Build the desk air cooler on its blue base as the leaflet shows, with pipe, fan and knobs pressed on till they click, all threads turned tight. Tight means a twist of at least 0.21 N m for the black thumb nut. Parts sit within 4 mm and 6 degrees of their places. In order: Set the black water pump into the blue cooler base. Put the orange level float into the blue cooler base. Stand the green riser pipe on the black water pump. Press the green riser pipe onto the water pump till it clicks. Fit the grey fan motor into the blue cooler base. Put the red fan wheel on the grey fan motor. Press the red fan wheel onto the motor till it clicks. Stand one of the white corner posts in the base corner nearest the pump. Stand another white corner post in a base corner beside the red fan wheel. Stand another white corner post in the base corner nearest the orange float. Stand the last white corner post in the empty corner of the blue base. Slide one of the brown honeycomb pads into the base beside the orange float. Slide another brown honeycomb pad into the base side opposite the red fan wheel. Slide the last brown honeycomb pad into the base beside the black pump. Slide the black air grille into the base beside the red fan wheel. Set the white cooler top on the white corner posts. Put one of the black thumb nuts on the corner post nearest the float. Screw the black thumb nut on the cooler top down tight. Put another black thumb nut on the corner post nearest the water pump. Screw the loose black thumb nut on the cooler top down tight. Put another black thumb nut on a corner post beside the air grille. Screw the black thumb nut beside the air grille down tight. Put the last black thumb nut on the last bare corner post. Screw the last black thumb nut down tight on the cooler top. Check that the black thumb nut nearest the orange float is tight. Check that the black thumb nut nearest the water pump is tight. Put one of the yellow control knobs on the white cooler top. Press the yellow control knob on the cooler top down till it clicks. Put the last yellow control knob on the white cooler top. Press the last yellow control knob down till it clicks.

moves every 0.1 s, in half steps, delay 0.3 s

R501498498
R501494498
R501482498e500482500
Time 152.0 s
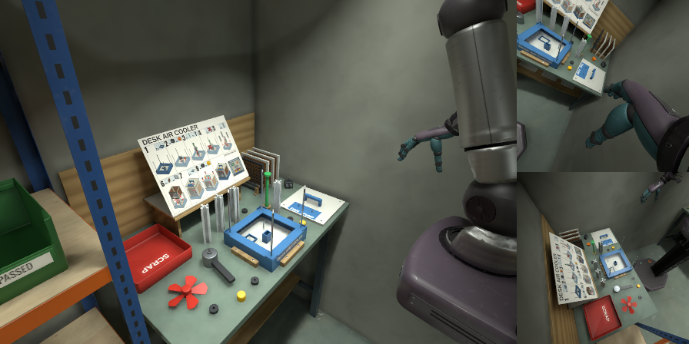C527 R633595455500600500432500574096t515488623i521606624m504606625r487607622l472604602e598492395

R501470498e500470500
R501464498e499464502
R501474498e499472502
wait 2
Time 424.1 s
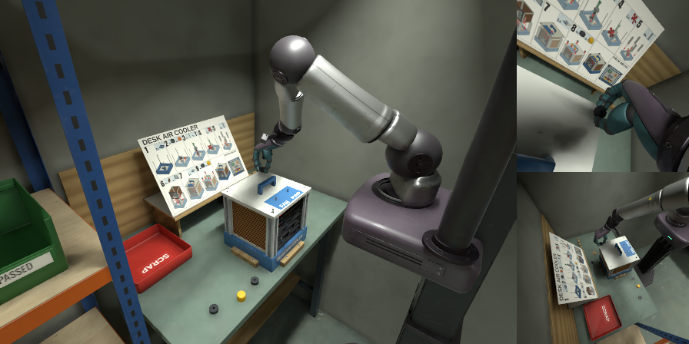C527 R506622495500600500429500571019t515529624i524563625m506564625r490543556l478541551e521515410

R503492499500470500500t500499500i500501500m500501500
R503492499500446500500t500497500i500502500m500502500e503508542
R502494501500412500500t500496500i500504500m500504500e507516570
R503498502500384500500t500493500i500508500m500506500r500499502l500499501
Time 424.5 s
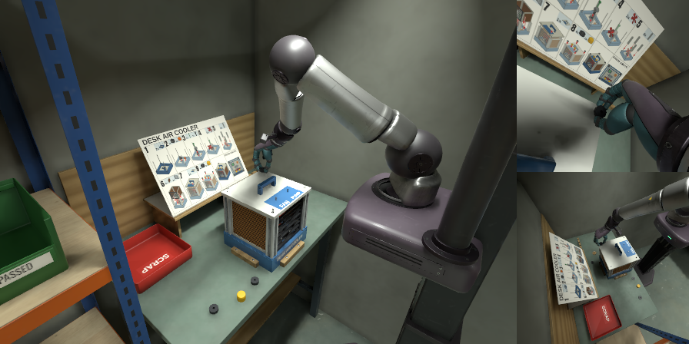C527 R506622495500600500429500570020t515529624i524563625m506565625r490543556l478541551e521515410

R503500502500366500500t500495500i500506500r500498506l501498505
R504500500500356500500t500498500r500499504l501499504
R507498500499352502500r500497504l501499506e510556602
R508500498499350502500m501500500r500499505
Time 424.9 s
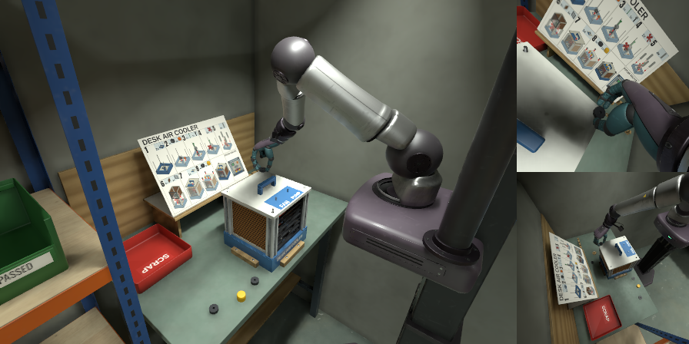C527 R506621495500600500408500540030t515524624i524568626m506569626r490543556l478541551e522516418

R508500498497350501500l500499504
R505500499498350499500r500501503l500500502
R505500499498352499500
R505500499498352499500r500500501
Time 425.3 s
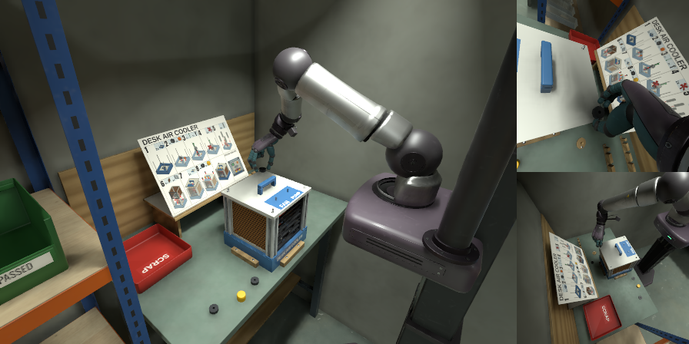C527 R506621495500600501406501466035t515522624i524572626m506572626r490539562l479539557e523523433

R504500498498352499500
R503498499498352499500
R503498499498352499500
R500498500498352499500
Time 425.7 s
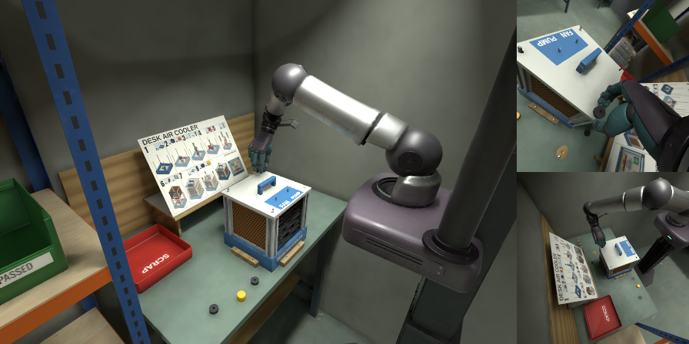C527 R506621495500600501457501410035t515522624i524572626m507572626r490540565l478539559e523533442

R501498498498352499500
R501498498500352500500
R501498498501352498500
R501498498501352498500e450502374
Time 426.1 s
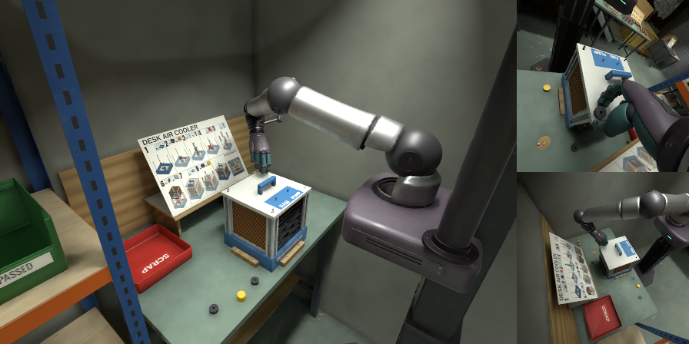C527 R506621495499600501532501405035t515522624i524572626m507572626r490540566l478539559e520540441

R501498498501350498500e447522346
R503498499501350498500e449544326
R503496499501350498500e463538326
R503494499503350499500e480524333
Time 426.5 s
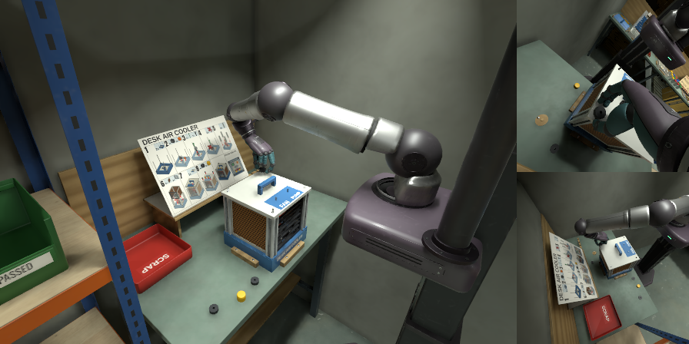C527 R506621495499600500589501454035t515522624i524572626m507572626r490540566l478539559e513541428

R503492502503350499500
R505492503504350500500
R505494503504352500500
R506496501504356500500
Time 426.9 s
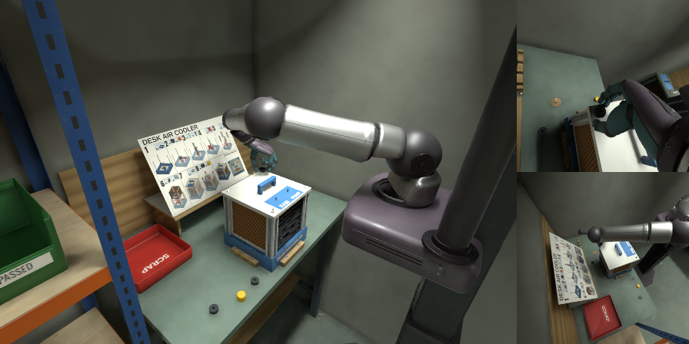C527 R506622494499600499595501530035t515522624i524572626m507572626r490540566l478539559e507546403

R505500499504382500500
R507500497504412500500
R504500498503448502500
hold
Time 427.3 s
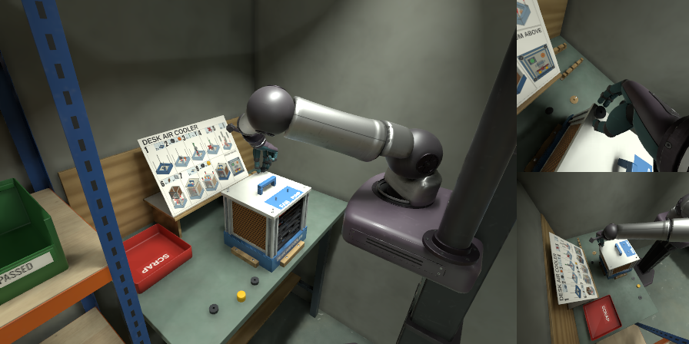C527 R506621495500600498547502588035t515522624i524572626m507572626r490540566l478539559e510534390

hold
hold
R504498500
hold
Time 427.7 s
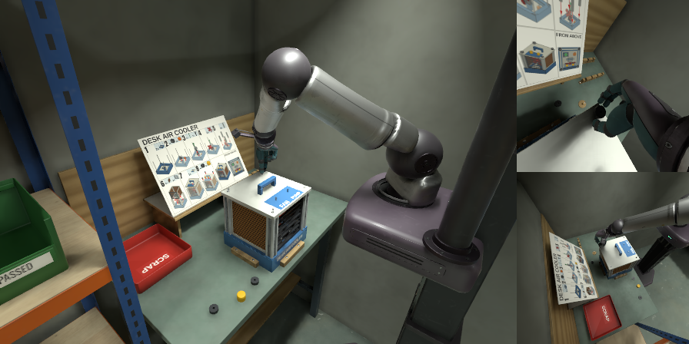C527 R506621495500600500510500599035t515522624i524572626m507572626r490540566l478539559e517519395

R504498500500500500500t500505500i500494500m500494500
R504500500
R506502501t500505500i500494500m500494500
Rt500505500i500494500m500494500
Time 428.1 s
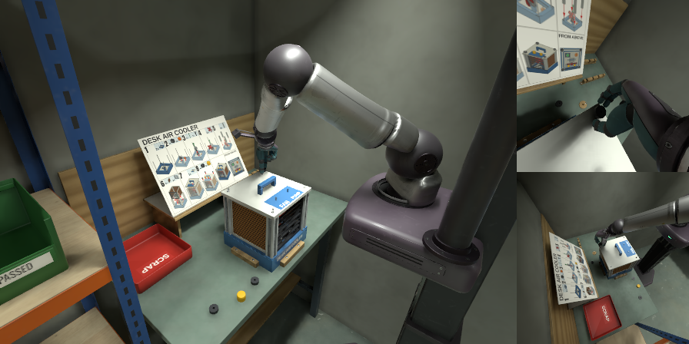C527 R506621495500600500509500600034t515522624i524571626m507571626r490540566l478539559e517518396

R504502500500504500500t500504500i500494500m500497500
R504502500500524500500t500504499i500498499m500498499
R503502499500550500500t500510497i499496498m499496497r500500498l501500498
R503502499500586500500t501517495i498493497m499493496r500500497
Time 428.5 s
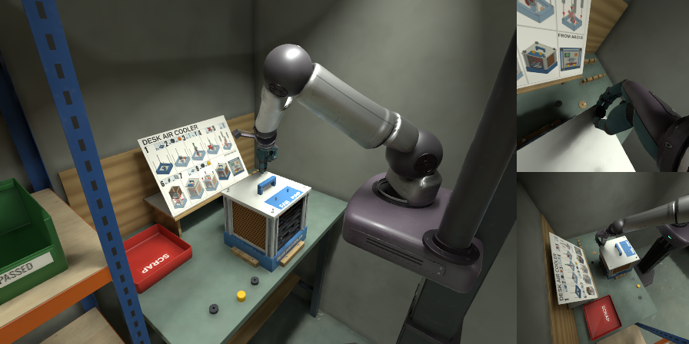C527 R506622495500600500509500600022t515527625i524564626m507564626r490540566l478539559e517518396

R503500499500616500500i498492497r500500497l501500497
R504498500500638500500t502517495i498491497m500493498r500500497
R504498500501650498500r500500497l501500497
R504498500501654498500t503517495r500500497
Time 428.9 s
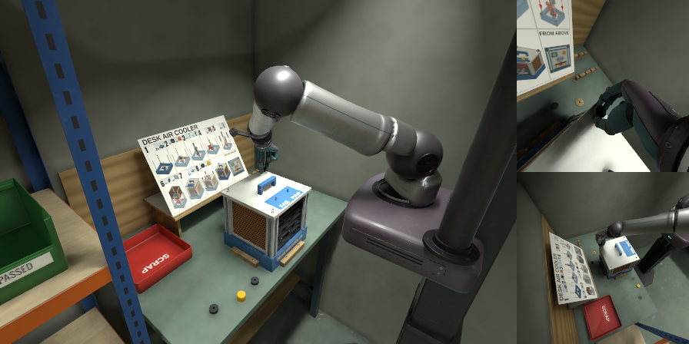C527 R506622495500600499535501594020t514529624i524564625m506563624r490540564l479539558e512528391

R504498500499654497500t504517495i499491498r500500497l500500498
R504498500499654497500r500501497l500500498
R504498500498654499500
R504498500498656499500l500501498
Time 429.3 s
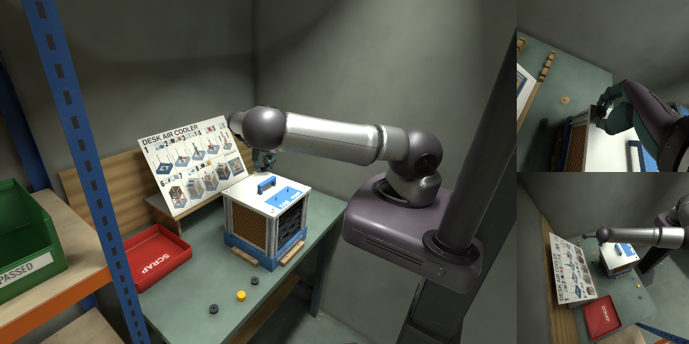C527 R506622495499600500590501544019t514529624i524564625m506563625r490540560l479539554e506548395

R506498501498656499500e545490656
R506498501497654501500r499501499e557462649
R506498501497654501500e568436635
R506498501499654502500t505517495r500501499l500501499e571422614
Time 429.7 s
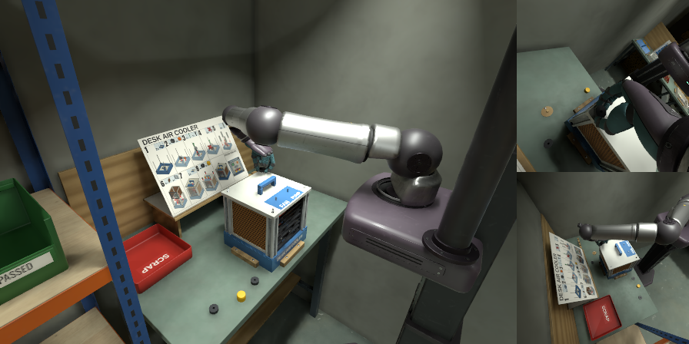C527 R506622495500600501594501466019t514529624i524564625m506563625r490541558l479540552e507553416

R506496501499656502500
R504496500499656502500
R504498500499656502500r499502499l500501500
R504498500499656502500
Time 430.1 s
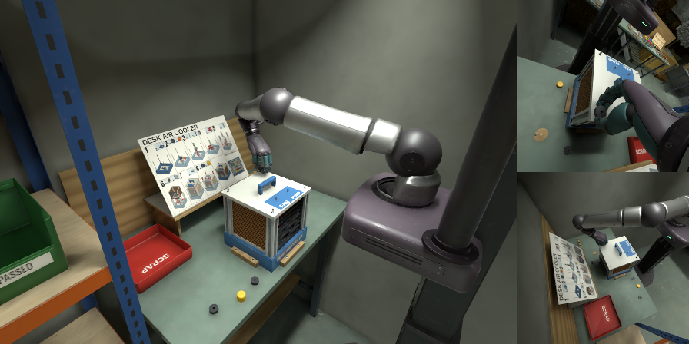C527 R506622495500600501542501409019t514529624i524563625m506563625r490542557l478541551e516546436

R504498500499656502500
R506498501499656502500
R504498500499656502500
R506498501501656503500
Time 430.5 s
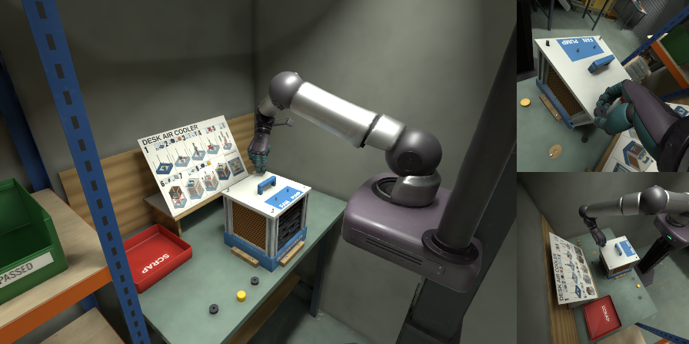C527 R506622495501600501465501406019t514529624i524563625m506563625r490543556l478542551e522536442

R504498500501656503500
R504498500502658501500e488444401
R505498499500658500500
R505498499500656500500t505517495i498490497m500494498
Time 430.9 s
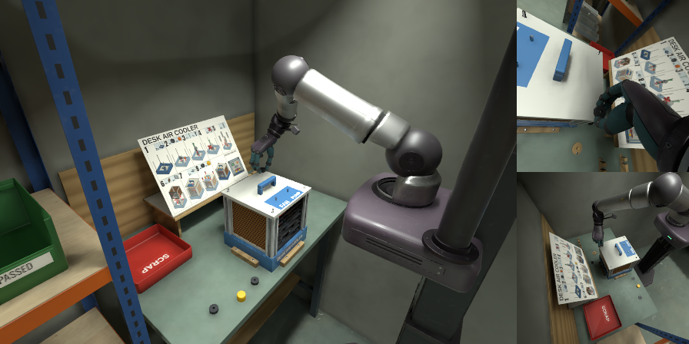C527 R506622495500600500408500460019t515529624i524563625m506563625r489543556l478542551e523526436

R505498499502648501500e485470378
R505496499502612501500
hold
hold
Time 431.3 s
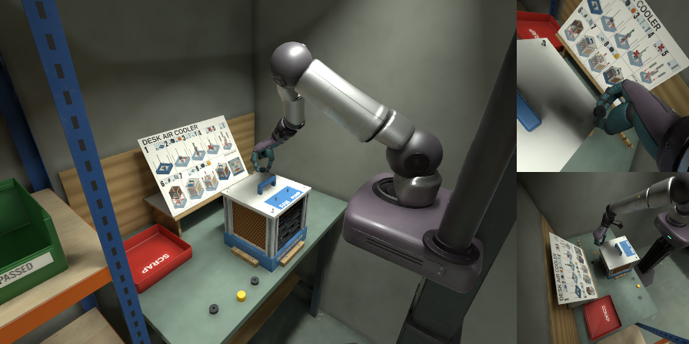C527 R506622495500600499408501538019t516529624i524563625m506562625r489543556l478542551e521518421

hold
hold
hold
R504494498500498500500t502513496i498492497m500496498
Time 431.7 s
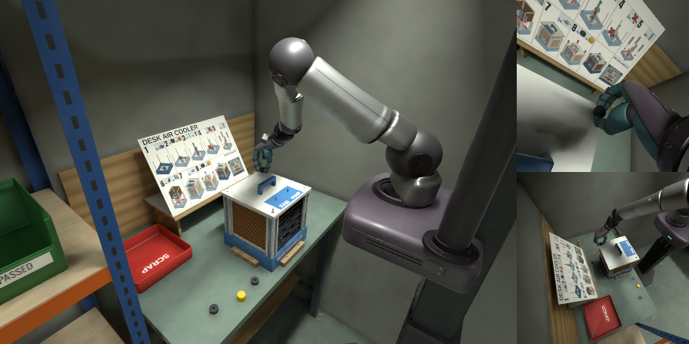C527 R506622495500600500429500570019t516529624i524564626m506563625r489543556l478542551e520516410

R504492498500490500500t501504499i499497499m500498499
R504492498500470500500t500499500i500501500m500501500
R503492499500446500500t500496500i500502500m500503500e503506542
R501494498500412500500t500495500i500504500m500504500e507514570
R503496499500386500500t499493500i500507499m500508499r500498504l501498503
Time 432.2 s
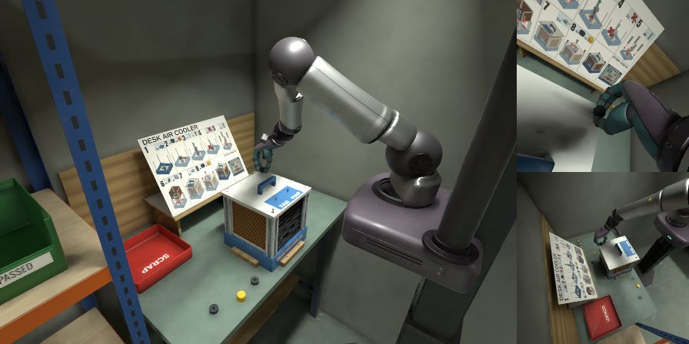C527 R506622495500600500428500570020t517529624i524565626m506563625r489543556l478542551e520515410

R503500502500366500500t499496500i500505499m500506499r500499503l500499503
R505498503499356502500i500502500m500503500r500498506l501498505e513546609
R506500501499352502500t499500500l500499503
R507498500497352501500r500500504
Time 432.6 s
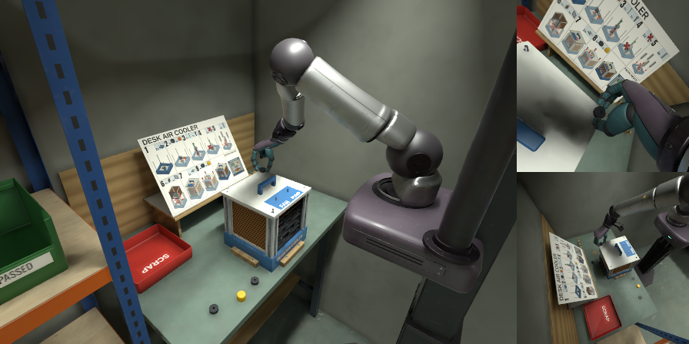C527 R506621494501600500408501540030t516524624i524570626m506569625r490543557l478541552e521517418

R508498498497352501500r500500502l500500502
R507498500498352499500r500500502
R507500500498352499500r500500502l501500502
R504500500498352499500r500500502
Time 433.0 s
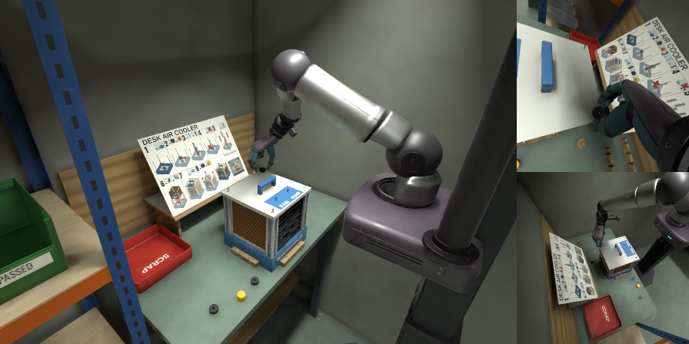C527 R506621495500600501406501466035t515522624i524572626m506572625r490541563l478540556e523524433

R503500499498352499500l501500501
R503498499498352499500r500499501
R503498499498352499500l500500501
R501498498498352499500
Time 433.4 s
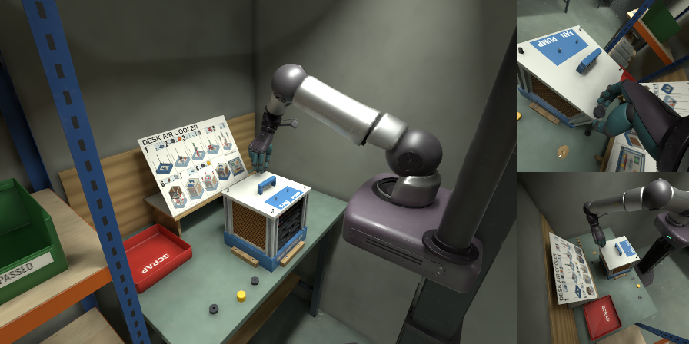C527 R506621495500600501457501410035t515522624i524572626m506572625r490541565l478539558e523533442

R501498498498352499500
R501498498498352499500
R501498498500352500500
R501498498498350499500e449508373
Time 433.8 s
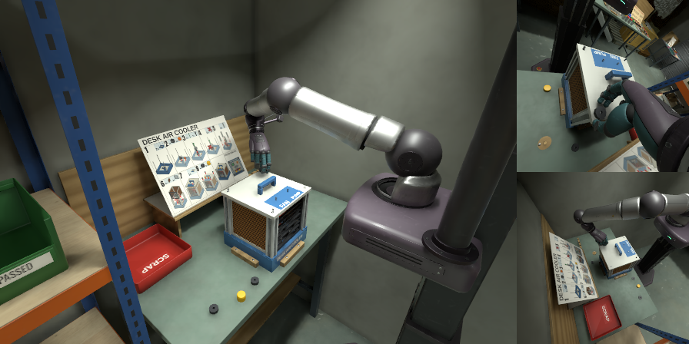C527 R507621495500600501532501405035t515522624i524572626m506572625r490540566l478539559e520541441

R501498498500350500500e445528345
R503498499501350498500e450542324
R503496499503350499500e465532327
R503494499503350499500e482514337
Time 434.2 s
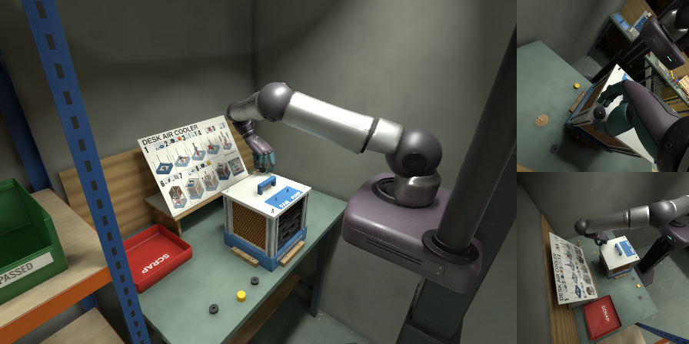C527 R506621495499600500589501454035t515522624i524572626m506572625r490540566l478539560e513541428

R503492502503350499500e499490356
R505494503503350499500
R505494503504352500500
R506496501504356500500
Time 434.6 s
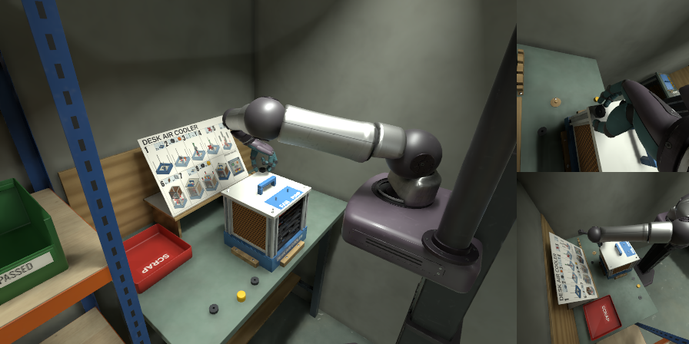C527 R506622495499600499595501530035t515522624i524572626m506572625r490540566l478539560e507546403

R507498500504382500500
R508500498504412500500
R505500499503448502500
hold
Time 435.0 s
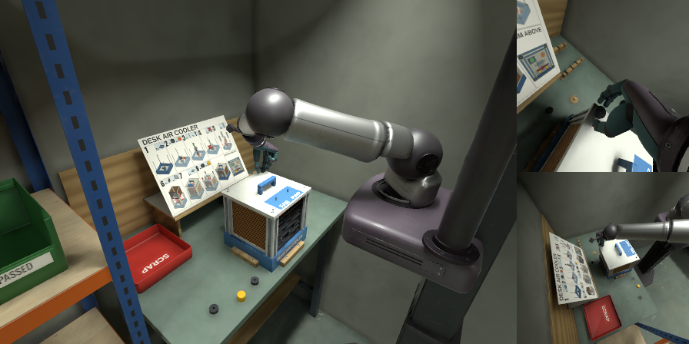C527 R506621495500600498547502588035t515522624i524572626m506572625r490540566l478539560e510535389

hold
hold
hold
hold
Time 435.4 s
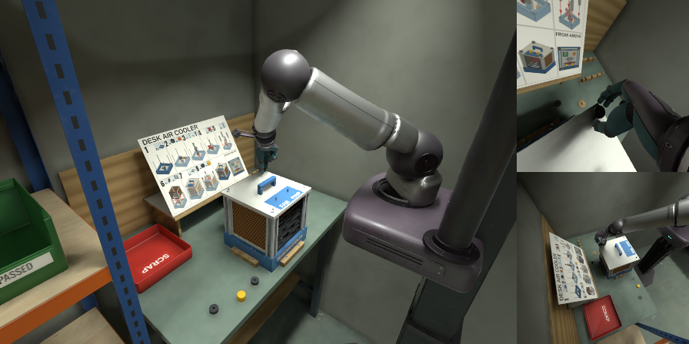C527 R506622495501600499510501599035t515522624i524572626m506572625r490540566l478539560e516520395

R504500500t500505500i499494500m500495500
R504500500502500501500
Ri500494500m500495500
R504500500502504501500t500504500i500494500m500495500
